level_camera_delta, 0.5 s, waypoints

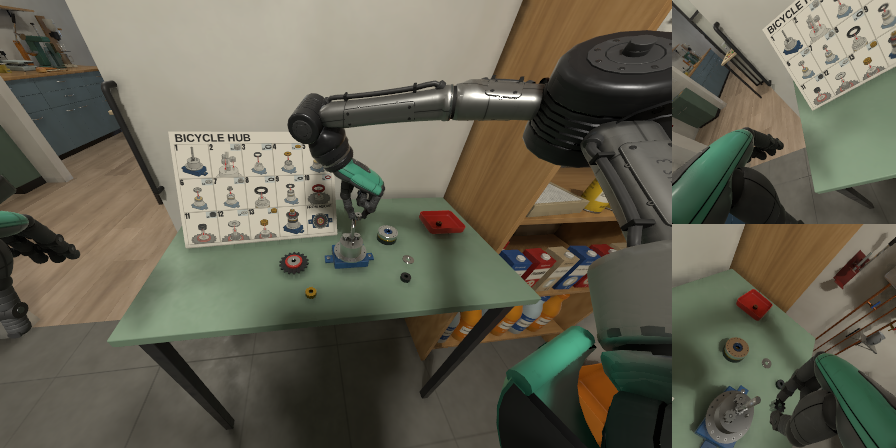R 65 279 406, 0 100 0, 99 0 15, 3, tips 15 34 124, 16 60 126, 7 45 63, -10 43 56, -22 42 51. L -354 253 178, 0 100 0, 41 0 -91, 96, tips 15 12 123, 21 -106 124, 4 -106 125, -13 -107 122, -28 -104 102. Base. Camera 448, 3 61 79, 100 -6 0

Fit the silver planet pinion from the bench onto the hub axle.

R499534502500500500497t502515495i502484494m500500500r500500500l500500500 L500500500
